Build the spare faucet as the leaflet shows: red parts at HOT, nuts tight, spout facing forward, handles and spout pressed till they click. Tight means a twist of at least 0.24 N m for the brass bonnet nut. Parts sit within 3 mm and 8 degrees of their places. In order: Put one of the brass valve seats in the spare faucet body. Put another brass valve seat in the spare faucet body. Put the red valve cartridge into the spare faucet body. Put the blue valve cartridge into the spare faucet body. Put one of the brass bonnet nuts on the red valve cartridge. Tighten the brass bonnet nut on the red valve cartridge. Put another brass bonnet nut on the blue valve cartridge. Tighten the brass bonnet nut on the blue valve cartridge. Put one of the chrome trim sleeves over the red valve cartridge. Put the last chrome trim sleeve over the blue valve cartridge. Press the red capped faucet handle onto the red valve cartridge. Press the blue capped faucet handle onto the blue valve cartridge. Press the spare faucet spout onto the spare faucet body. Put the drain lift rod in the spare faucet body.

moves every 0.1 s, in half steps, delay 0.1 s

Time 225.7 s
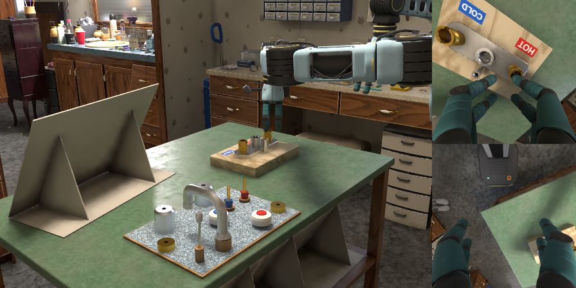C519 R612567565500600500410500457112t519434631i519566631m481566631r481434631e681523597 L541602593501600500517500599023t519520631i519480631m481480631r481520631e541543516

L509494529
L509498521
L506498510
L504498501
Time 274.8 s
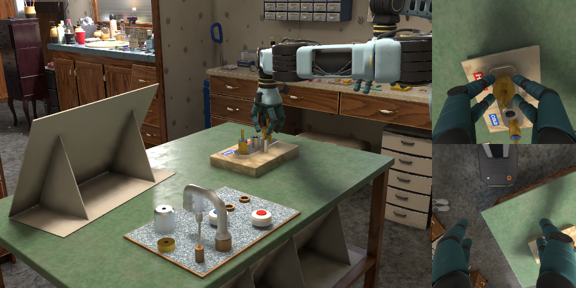C519 R612567565500600500410500457112t519434631i519566631m481566631r481434631e681523597 L538607599500600500569500428028t519522631i519478631m481478631r481522631e545543523

L503498497502356500500
L503498497500354500500
L502498499500354500500
L504498499500356500500
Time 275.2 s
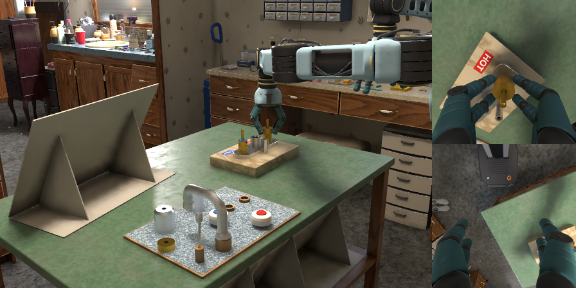C519 R612567565500600500410500457112t519434631i519566631m481566631r481434631e681523597 L538607598500600500600500508028t519522631i519478631m481478631r481522631e545543522

L502498499500356502500e503494503
L502498499500356502500
L502498499501356502500
L504498499502356500500
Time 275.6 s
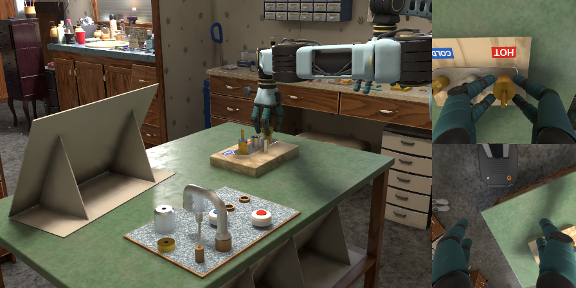C519 R612568565500600500410500457112t519434631i519566631m481566631r481434631e681523597 L538607598500600500557500582028t519522631i519478631m481478631r481522631e545543522

L502498499502354500500
L502498499500354500500
L502500499500354500500
L504498499500356500500
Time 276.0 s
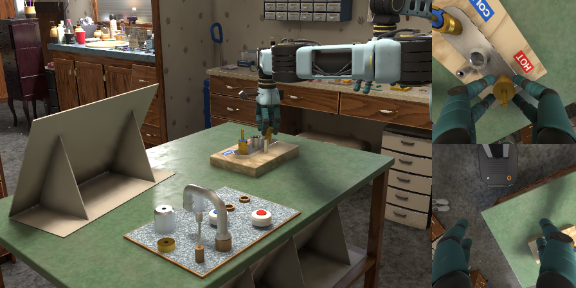C519 R612567565500600500410500457112t519434631i519566631m481566631r481434631e681523597 L538607598500600500472500596028t519522631i519478631m481478631r481522631e545543522

L504498499500356500500
L502498499500356500500
L502498499500356500500
L502498499500356500500
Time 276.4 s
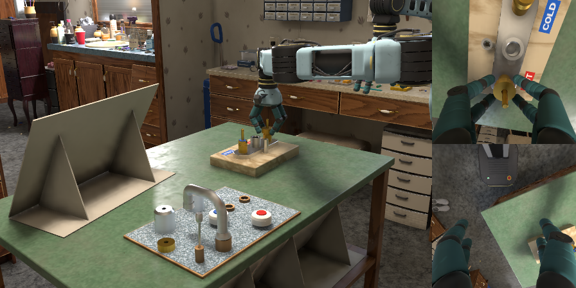C519 R612567565500600500410500457112t519434631i519566631m481566631r481434631e681523597 L538607599500600500408500539028t519522631i519478631m481478631r481522631e545544522

L503498497500356500500
L503498497500354500500
L502498499500354500500
L502498499500376500500t500491500i500509500m500505500r500491500e503496503
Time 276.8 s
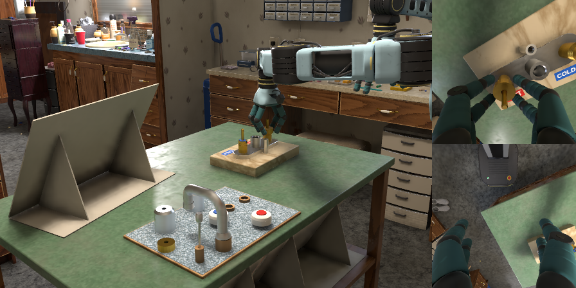C519 R612567565500600500410500457112t519434631i519566631m481566631r481434631e681523597 L538607598500600500412500453028t519522631i519478631m481478631r481522631e545544522

L504498499500414500500
L502498499500452500500t500496500i500504500m500505500r500496500
L502498499500478500500t499501500i500504500m500505500r500501500
Li500499500m500505500
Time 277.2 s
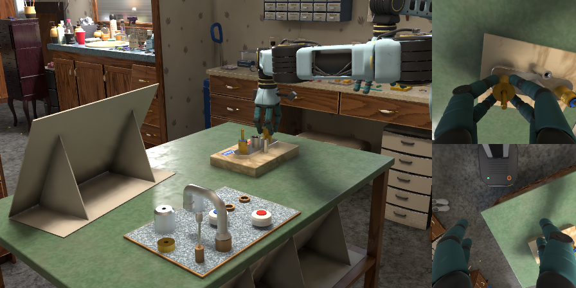C519 R612567565500600500410500457112t519434631i519566631m481566631r481434631e681523597 L538607598500600500455500411015t519516631i519484631m481482631r481516631e545544522

Lt500496499i500505498m500505498r500494498
Lt500491497i500510496m500510496r500487496
Lt500489497i500513495m500512495r500484495
Lt500491497m500512495r500486495
